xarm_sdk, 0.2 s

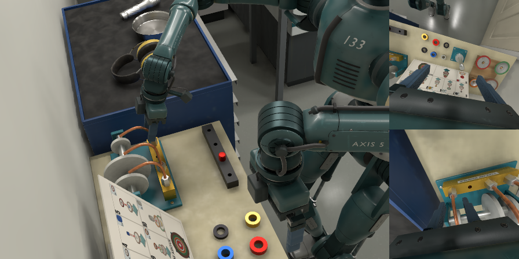R 564 -171 106, 26 -2 -97, 5 100 -1, 40. L 442 344 339, 0 0 -100, 0 100 0, 110. Base. Camera 653 725 997, -16 -68 -71, -94 33 -10
right.set_servo_cartesian([563.9, -170.5, 106.3, -179.7, 15.1, 177.1])
right.set_gripper_position(312)
left.set_servo_cartesian([441.9, 344.5, 338.6, 180.0, 0.0, 180.0])
left.set_gripper_position(850)
base.move(0.0, 0.0, 0.0)

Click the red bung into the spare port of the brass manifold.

right.set_servo_cartesian([532.6, -160.8, 119.2, -179.6, 16.6, 177.1])
left.set_servo_cartesian([441.5, 344.4, 338.8, 180.0, 0.0, 180.0])
